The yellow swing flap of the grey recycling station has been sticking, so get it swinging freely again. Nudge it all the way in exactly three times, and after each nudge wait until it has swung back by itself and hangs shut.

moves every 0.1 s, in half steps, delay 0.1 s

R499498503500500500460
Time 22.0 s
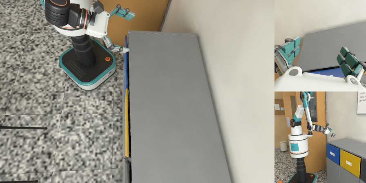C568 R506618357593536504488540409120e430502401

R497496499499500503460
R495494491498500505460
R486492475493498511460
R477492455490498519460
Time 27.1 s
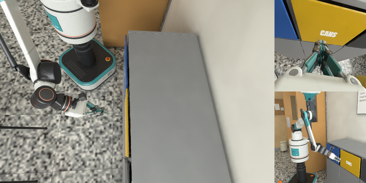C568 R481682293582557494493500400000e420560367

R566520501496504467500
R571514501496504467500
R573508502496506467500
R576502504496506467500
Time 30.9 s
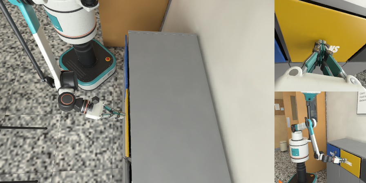C568 R505687293596522485484500401000e429582362

R564476506495502476500
R562472505496500478500
R557470504497500480500
R546470504497500486500
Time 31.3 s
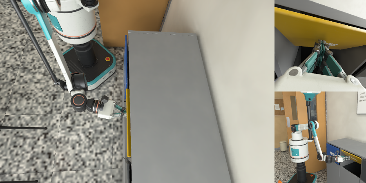C568 R516683294598508484484500401000e437587363

R536472506498500490500
R523478504
R514486503
R505490502
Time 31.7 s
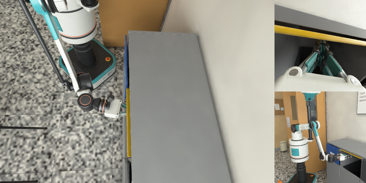C568 R522679294599504484484500401000e440587364

R501494502
R488504502499500503500
R470518500500500504500
R446528499502500512500
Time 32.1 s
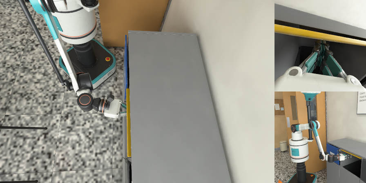C568 R519681294598506484484500401000e438587363

R431532498504500522500
R421528500504500528500
R419522500504500528500
R418514499504498528500
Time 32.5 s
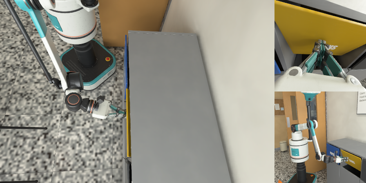C568 R500688293595526484484500401000e429582362

R423508499506498528500
R438502500504500522500
R460500500502500516500
R481498501
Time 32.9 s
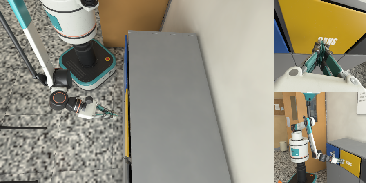C568 R489689292591540485484500401000e422574362

hold
hold
hold
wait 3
R510496503499500498500
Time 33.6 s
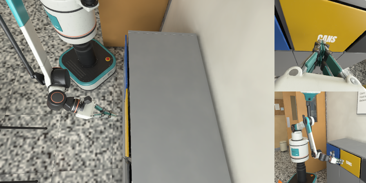C568 R488689292590541485484500401000e422574363

R520496503500500494500
R536496504498500488500
R551494504496500482500
R562490505497500480500
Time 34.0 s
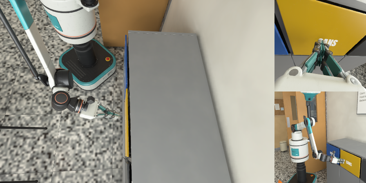C568 R496689293593533485484500401000e426578362

R564486506496500478500
R564480506495500476500
R563476504495500476500
R562472505496500478500
